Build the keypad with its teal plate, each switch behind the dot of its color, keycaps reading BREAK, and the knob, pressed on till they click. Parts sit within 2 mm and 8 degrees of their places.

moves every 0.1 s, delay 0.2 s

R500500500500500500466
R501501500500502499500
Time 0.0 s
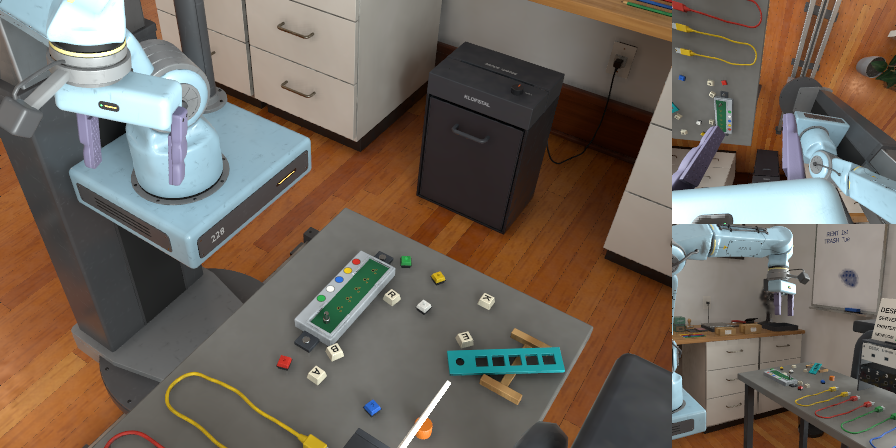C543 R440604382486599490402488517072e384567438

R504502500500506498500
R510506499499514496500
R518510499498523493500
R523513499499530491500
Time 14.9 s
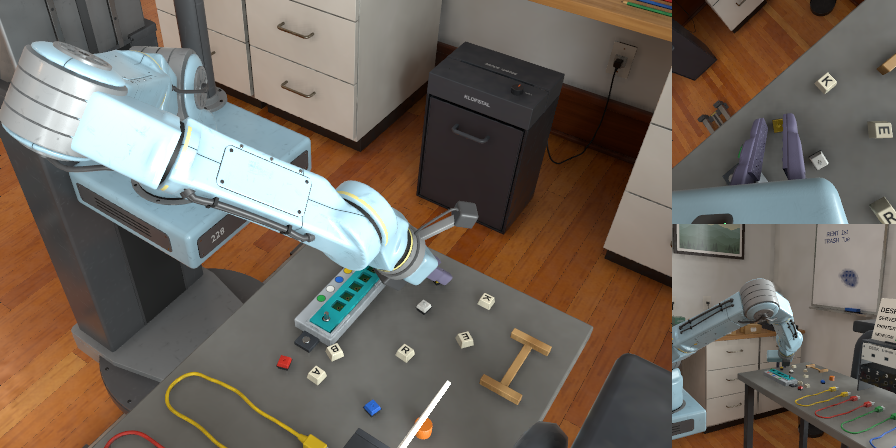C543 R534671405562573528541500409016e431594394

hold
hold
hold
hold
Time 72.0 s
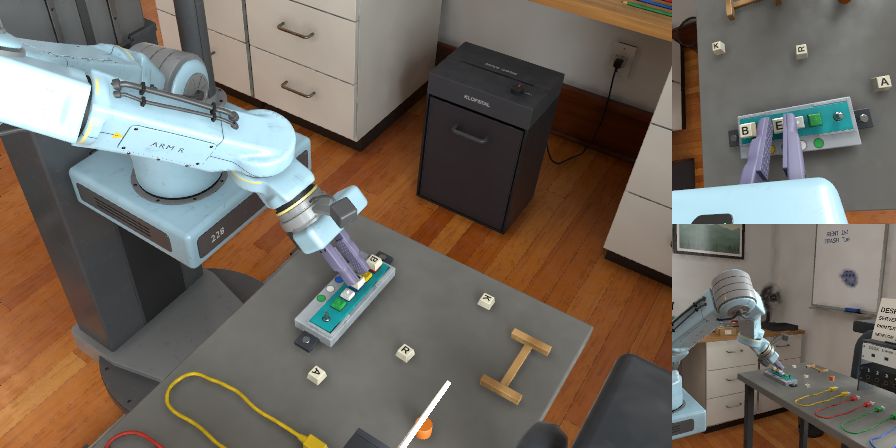C543 R504665398558570458441500419013e405590401

hold
hold
R500508500
R500506500
R500504500
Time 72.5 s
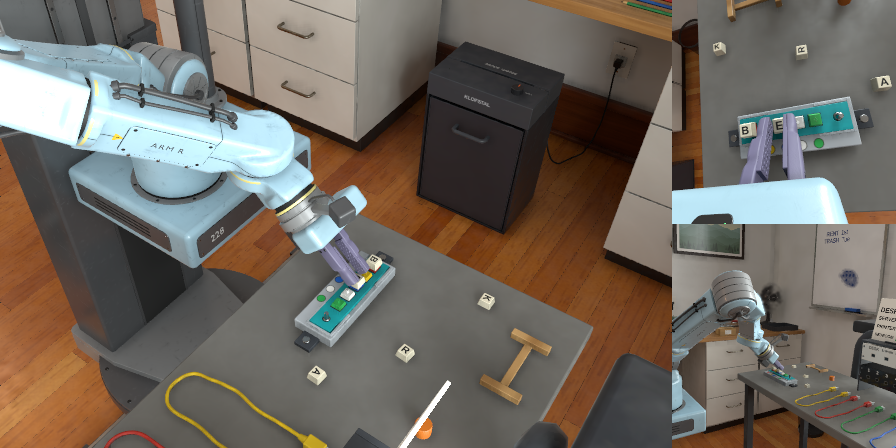C543 R504665398558569458441500419013e405590400

R500502500
hold
R500501500
R500500500
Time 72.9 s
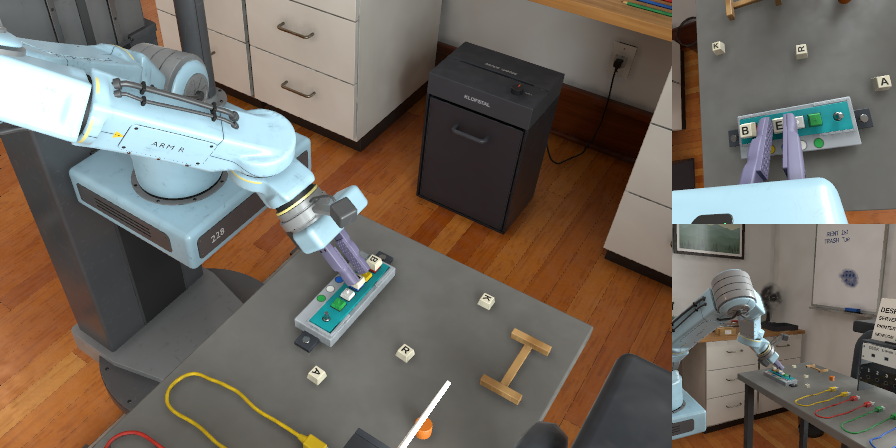C543 R504665398558570458441500419013e405589401

R500500500500500500510
R500500500500500500508
hold
hold
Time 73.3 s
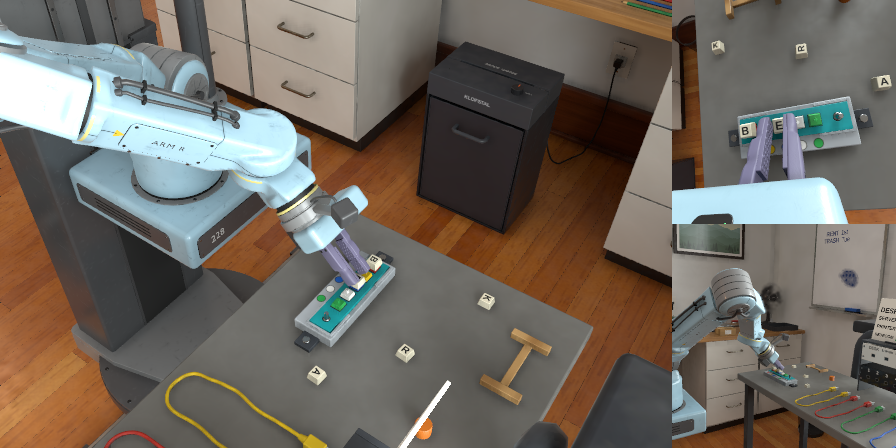C543 R504665398557571458441500419015e406589401

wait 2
R499497500
R499494498500500500503
R502491491501501500500
R507491481501503500500
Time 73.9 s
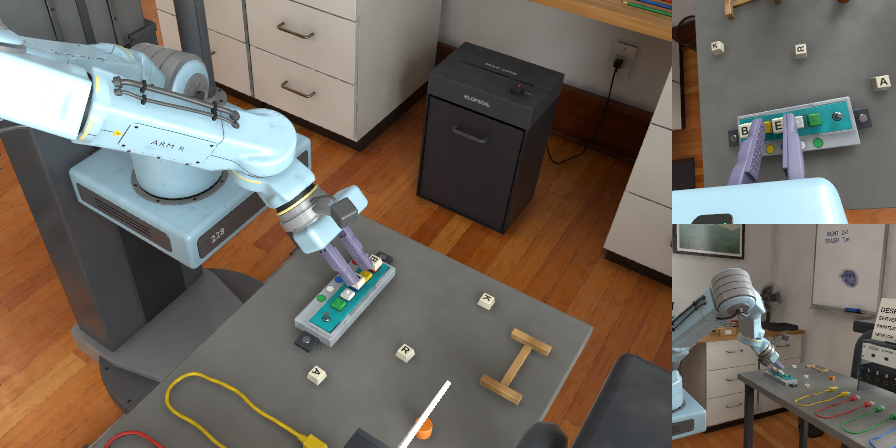C543 R504664397557571458441500419021e405588402

R512495469501505501500e509501496
R515501461500506501500
R515508464500505501500
R513512475500503500500
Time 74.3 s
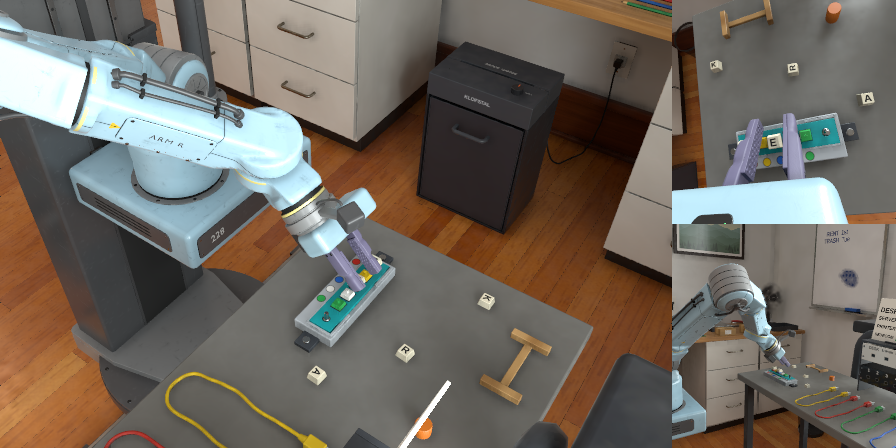C543 R506661390555571457438500421024e406587402

R509511486500502500500
R506507493
R503503498
R501501500
